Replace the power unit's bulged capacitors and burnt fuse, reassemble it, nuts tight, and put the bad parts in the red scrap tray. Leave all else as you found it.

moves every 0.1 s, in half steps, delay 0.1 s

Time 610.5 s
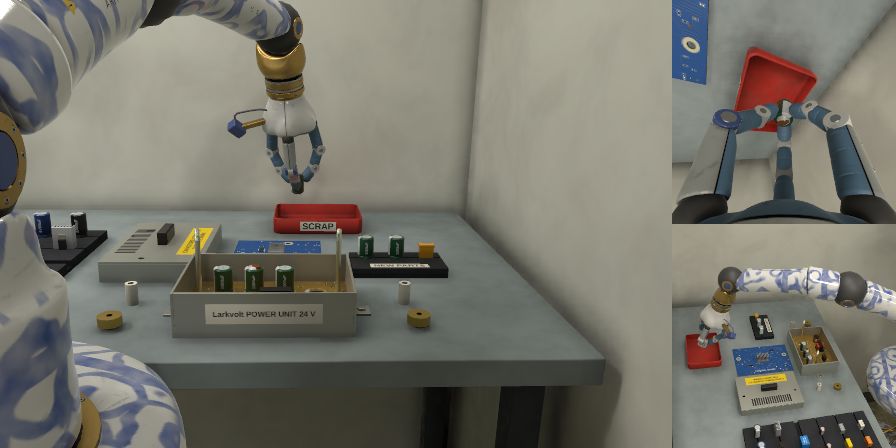C515 R483546496509594532504468595015t500484645i513508646m486508646e452481399

Rt500517491i479488486m521484485
hold
hold
R505510509508500498500m522485485
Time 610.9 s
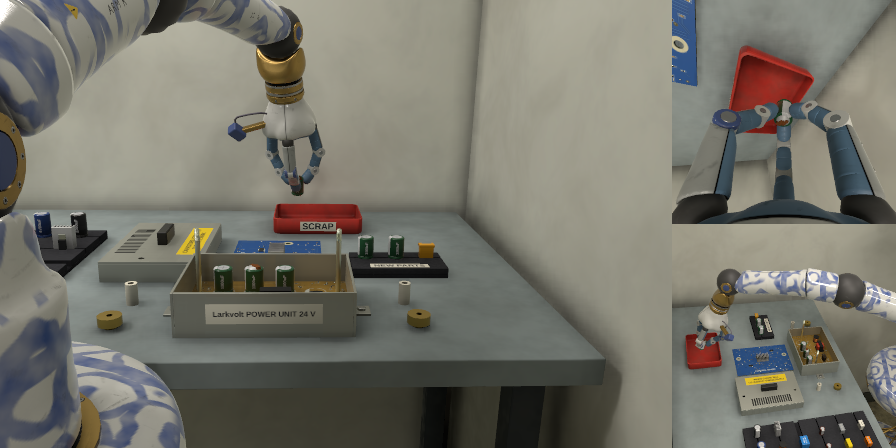C515 R483547497509594533504466594016t500484646i513508646m486508646e452481400

R510524517514500497500
R509536516514500497500t500519490i478488485m523484484
R508542509511500496500t500521488i475486482m526483481
R503536505t500524486i472484479m529481478
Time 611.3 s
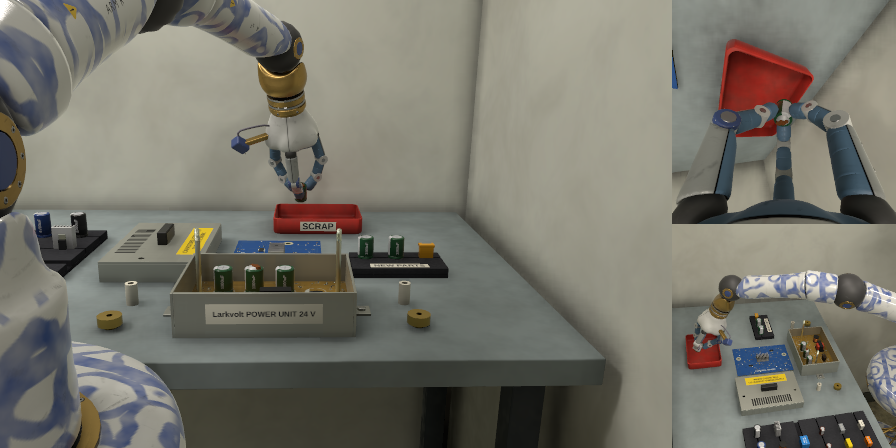C515 R485552500511591540503459591016t500484646i513507646m486508646e451481400

R501528502t500525485i471484477m530481476
R500514500t500520489i477487484m524484483
R500504500t500517491i479488486m521485485
hold
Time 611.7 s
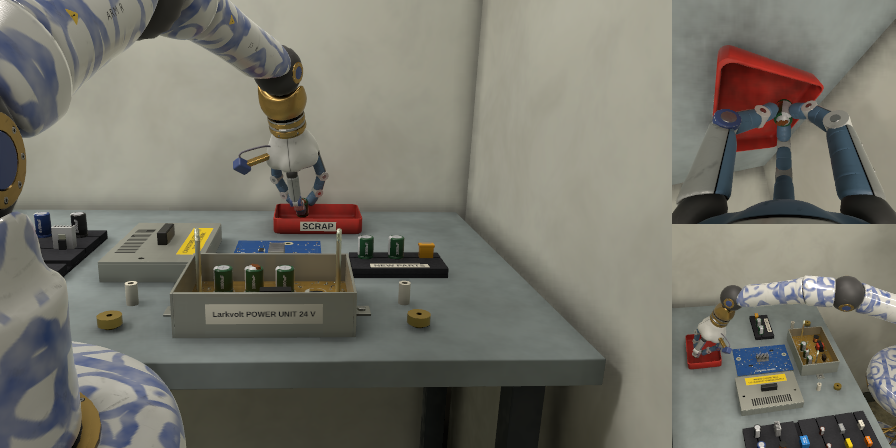C515 R485558501512590542503457590015t500484646i513507646m486508646e450482400

hold
Rt500509496i489494494m512492494
Rt500501500i499500500m501500500
Rt500499500i501501500m499500500
Rt500499500i501501500m499501500
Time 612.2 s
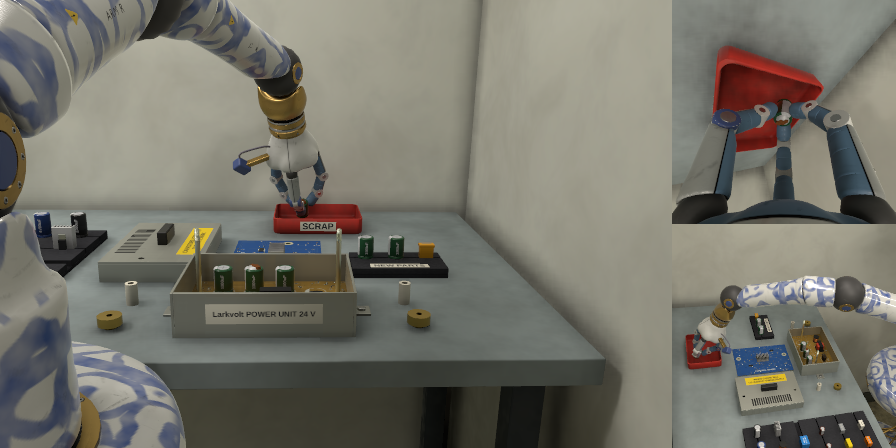C515 R485558501512590542503457590017t500483646i514508646m485508647e450483400

Rt500498499i501501499m499500499
Rt500498499i502501499m498501499
Rt500493500i506503500m494503500
Rt500494500m495503500
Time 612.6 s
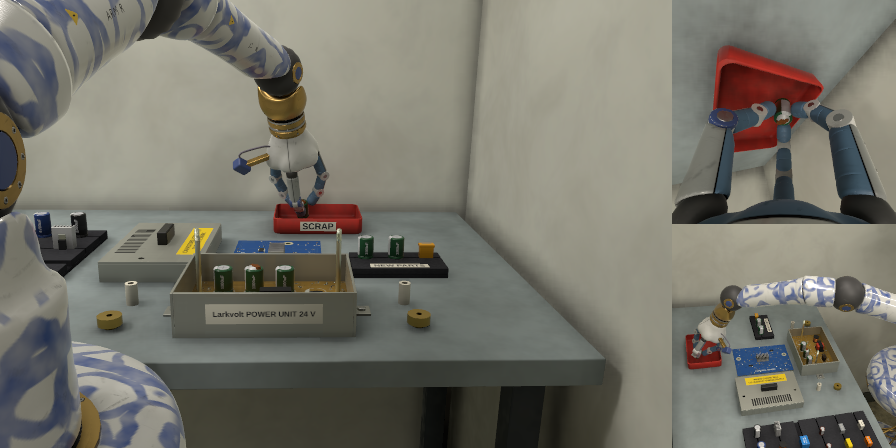C515 R485558501512590542503457590022t500480646i515509646m484509646e450483400

Rt500497501
hold
Ri501501500
hold
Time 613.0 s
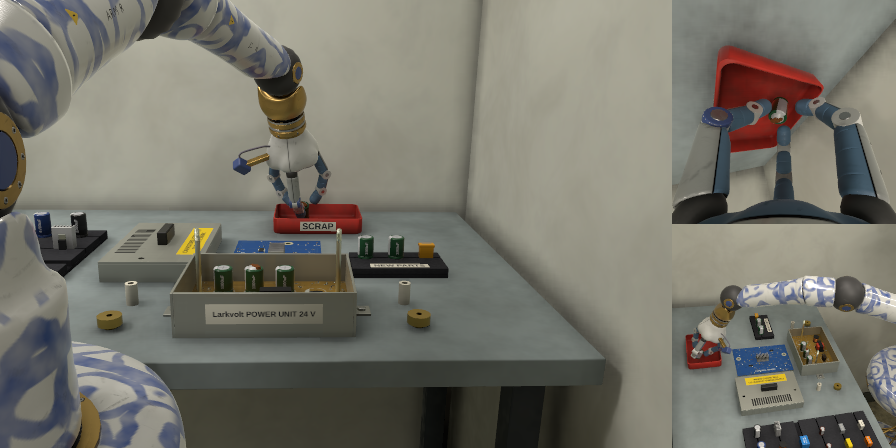C515 R485558501512590542503457590033t500475647i521512646m479512646e450483400

R500492500
R500482500
R500470500
R500464500
